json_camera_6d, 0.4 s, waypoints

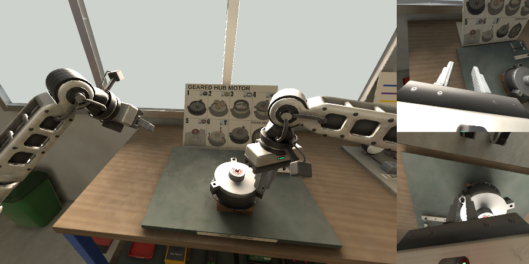R 164 134 399, -1 86 51, -96 14 -25, 14. L -169 -20 481, 34 29 89, 88 24 -41, 44. Base. Camera 442, 0 -86 -51
{"right": {"position": [0.164, 0.134, 0.399], "rotation": [0.289, 0.494, -0.820, -0.957, 0.141, -0.252], "gripper": 0.014}, "left": {"position": [-0.169, -0.020, 0.481], "rotation": [0.338, -0.925, 0.175, 0.878, 0.244, -0.411], "gripper": 0.044}, "base": [0.000, 0.000, 0.000]}

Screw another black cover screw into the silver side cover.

{"right": {"position": [0.164, 0.134, 0.399], "rotation": [0.444, 0.459, -0.769, -0.896, 0.225, -0.384], "gripper": 0.014}, "left": {"position": [-0.169, -0.020, 0.481], "rotation": [0.338, -0.925, 0.175, 0.878, 0.244, -0.411], "gripper": 0.044}, "base": [0.000, 0.000, 0.000]}
